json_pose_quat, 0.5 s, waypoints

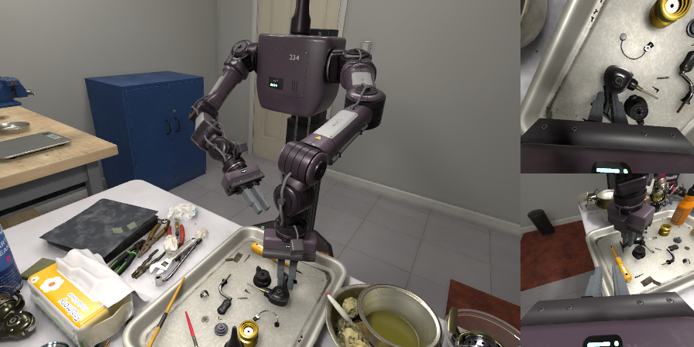R 537 190 104, 21 84 -50, 97 -25 0, 17. L 650 338 19, 12 7 -99, 50 -86 0, 12. Camera 1109 555 526, -75 -50 -43, -57 82 5
{"right": {"position": [0.537, 0.190, 0.104], "rotation": [0.306, -0.684, -0.531, -0.395], "gripper": 0.017}, "left": {"position": [0.650, 0.338, 0.019], "rotation": [0.016, -0.963, -0.261, -0.065], "gripper": 0.012}}

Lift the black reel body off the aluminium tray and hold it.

{"left": {"position": [0.649, 0.336, 0.043], "gripper": 0.000}}
